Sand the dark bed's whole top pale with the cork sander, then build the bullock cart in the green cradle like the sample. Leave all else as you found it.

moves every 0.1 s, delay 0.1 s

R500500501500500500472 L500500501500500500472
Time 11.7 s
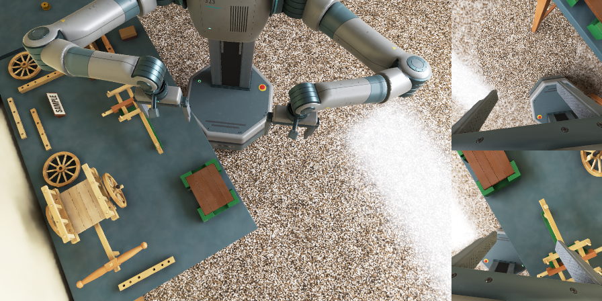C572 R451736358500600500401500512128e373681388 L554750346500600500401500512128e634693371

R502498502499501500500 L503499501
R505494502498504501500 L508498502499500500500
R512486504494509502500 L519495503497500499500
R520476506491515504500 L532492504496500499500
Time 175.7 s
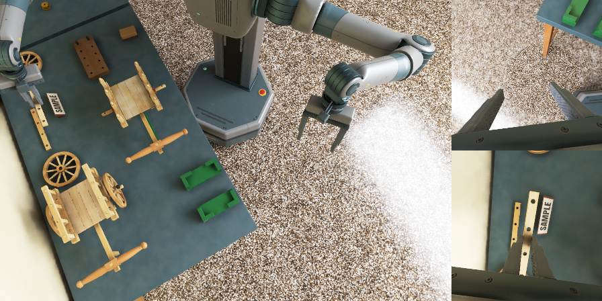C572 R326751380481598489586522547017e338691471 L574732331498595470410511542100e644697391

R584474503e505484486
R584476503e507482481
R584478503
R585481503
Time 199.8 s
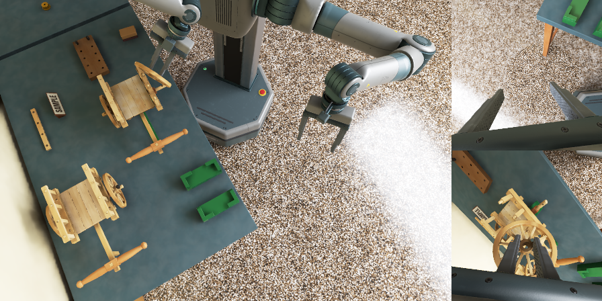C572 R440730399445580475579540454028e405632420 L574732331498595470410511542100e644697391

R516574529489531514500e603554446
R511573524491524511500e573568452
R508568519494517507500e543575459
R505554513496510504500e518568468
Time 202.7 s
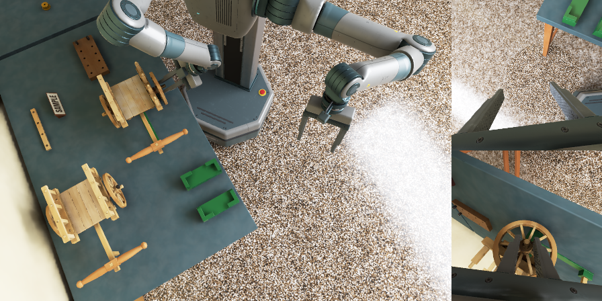C572 R435768405424564493543542420028e430663395 L574732331498595470410511542100e644697392

hold
hold
hold
R499500501500500500518
hold
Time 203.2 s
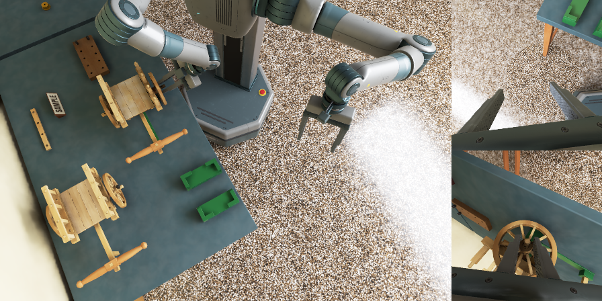C572 R435768404424564492543542420028e430663395 L574732331498595470410511542100e644697392

hold
hold
R501500501
R505498502
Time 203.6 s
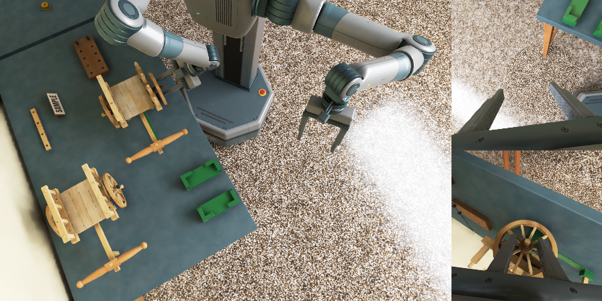C572 R435768404424564493543542420046e430663395 L574732331498595470410511542100e644697391

R511494504
R517489506
R521484506
R519476505500500498500
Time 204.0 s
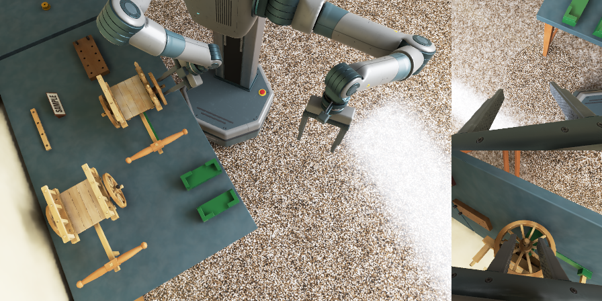C572 R437766405424564492543542420046e432662395 L574732331498595470410511542100e644697392

R514467503500500494500
R508453502501501486500
R501442504502502478500e425446543
R491441506503502472500e402444559
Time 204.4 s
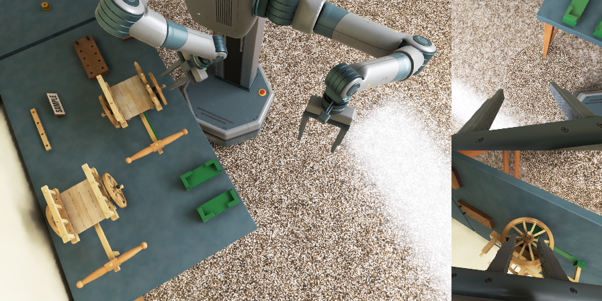C572 R442758406427568493545540421046e430655398 L574732331498595470410511542100e644697391

R480447509502502470500e389456569
R472455512502502470500
R465466514502502471500
R460476516502503471500
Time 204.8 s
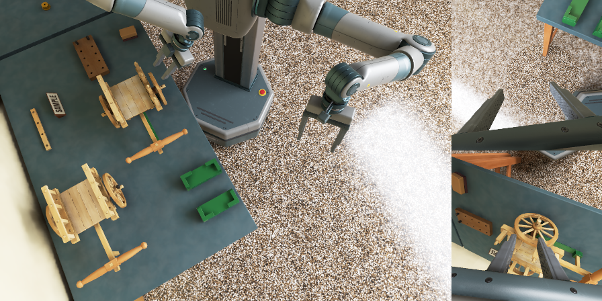C572 R438741408450587496554528420046e399640417 L574732331498595470410511542100e644697392

R455483518502503472500
R449489520501503473500
R444494523501503475500
R437500526500503479500e424554607
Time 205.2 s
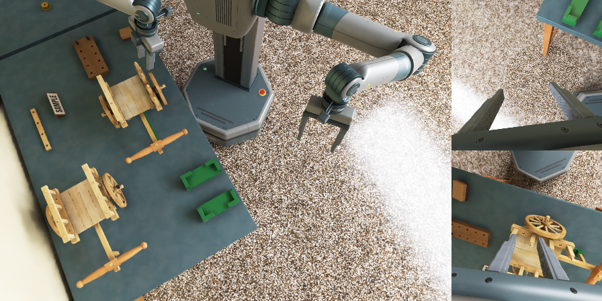C572 R426734412478598499558512419046e364647443 L574732331498595470410511542100e644697392

R430505529500504484500e440555606
R424510533500504490500e455553603
R422515537500504495500e467552598
R421520540500504498500e478551594
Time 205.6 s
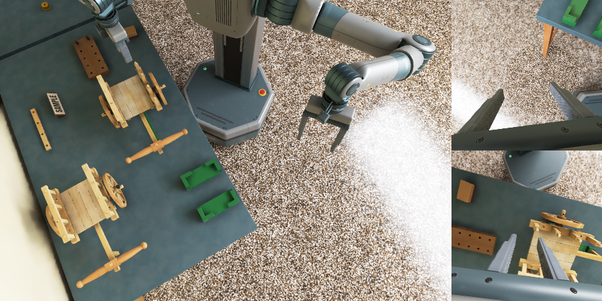C572 R406734420498600499556500417046e343663476 L574732331498595470410511542100e644697392

R422524542500504500500
R424528544501504501500
R427531547501504501500
R431534550501504502500
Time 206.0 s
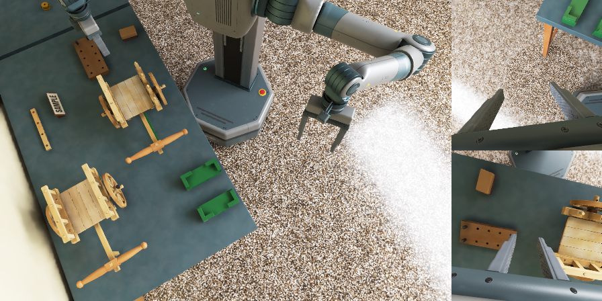C572 R385740430501600499553499415046e337679504 L574732331498595470410511542100e644697392

R434536554500504502500
R439539558500504502500
R445541562
R453541562e531543570
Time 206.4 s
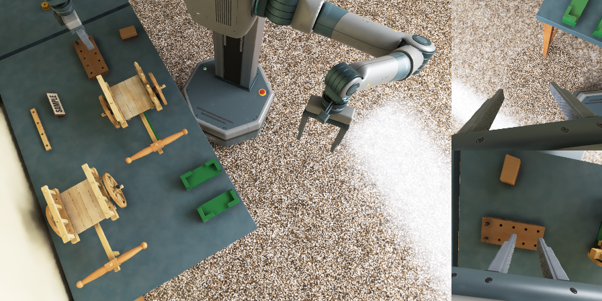C572 R362751447501600499550499413046e340695529 L574732331498595470410511542100e644697392

R463539561e533541562
R473533552
R483525540
R490516526
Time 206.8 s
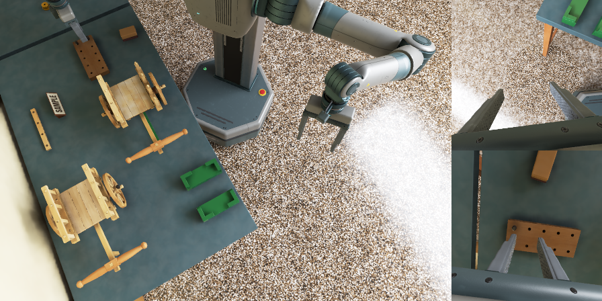C572 R349763465501600499548499412046e350708549 L574732331498595470410511542100e644697392

R495509515
hold
hold
hold
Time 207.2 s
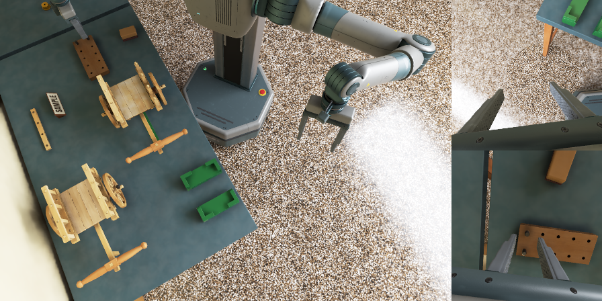C572 R346767472500600499548499412046e354712556 L574732331498595470410511542100e644697391

hold
hold
hold
R501500500
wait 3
R501505500500500500480
R501510499
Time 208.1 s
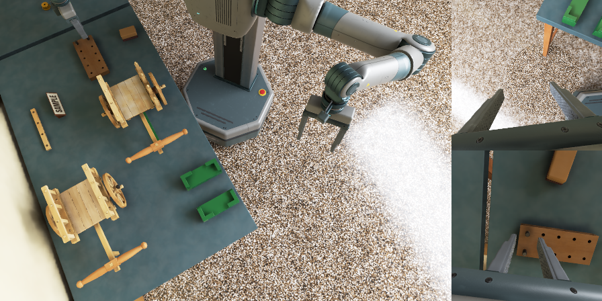C572 R347767472500600500548500412043e354712556 L574732331498595470410511542100e644697391

R501519499
R500526499
R500526500
R500521500500500500500
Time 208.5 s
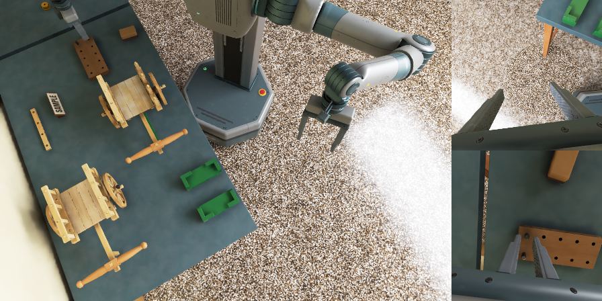C572 R347773471500600500548500412026e354711555 L574732331498595470410511542100e644697391

R500513501
hold
hold
hold
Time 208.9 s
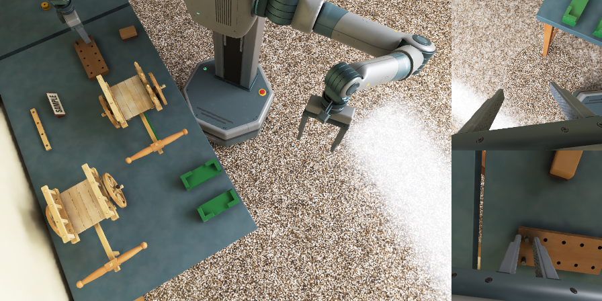C572 R347777471500600500548500412026e354711556 L574732331498595470410511542100e644697391

hold
R501501500500500500474
hold
hold
hold
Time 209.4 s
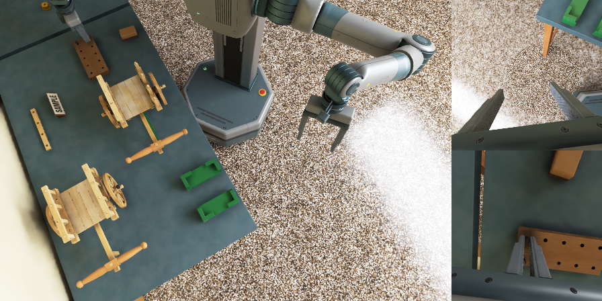C572 R347777471500600500548500412011e354711556 L574732331498595470410511542100e644697391

R500499501
R500494501
R500486501
R500476500e499502498
R501465499e497501495
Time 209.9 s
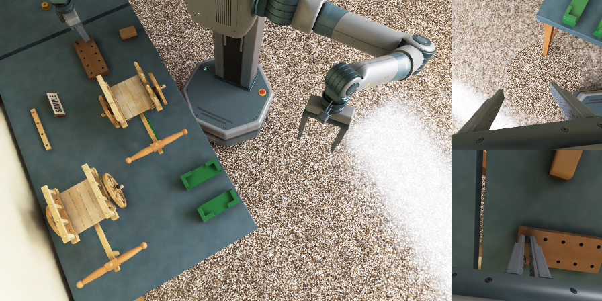C572 R347775471500600500548500412011e354711556 L574732331498595470410511542100e644697391

R502451497e494499492
R503438495e489492484
R505426489e483484476
R507420482e477474464
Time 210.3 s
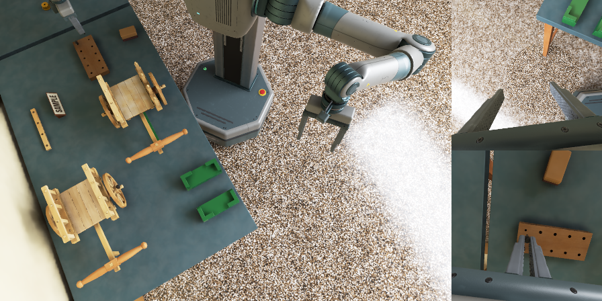C572 R347760470500600499548500412011e353711554 L574732331498595470410511542100e644697391

R511419472
R514422464
R518427454
R522434445
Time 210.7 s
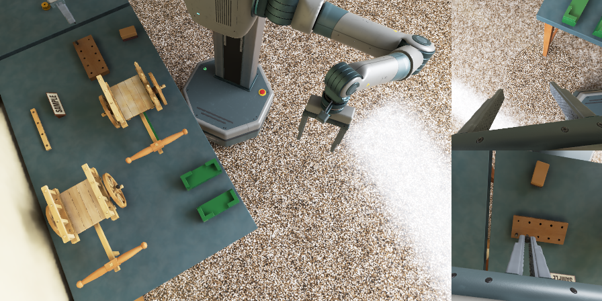C572 R350736462499600500548500412011e346702542 L574732331498595470410511542100e644697391

R525443437e481443428
R527452430e487441424
R529462425
R530471422
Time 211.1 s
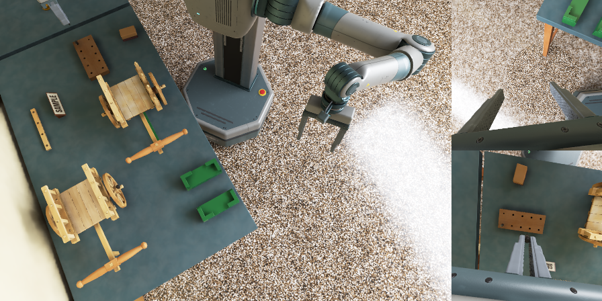C572 R357718443500600501548501412011e339686521 L574732331498595470410511542100e644697391

R531482419
R531491417
R532502417
R532510417e513478422
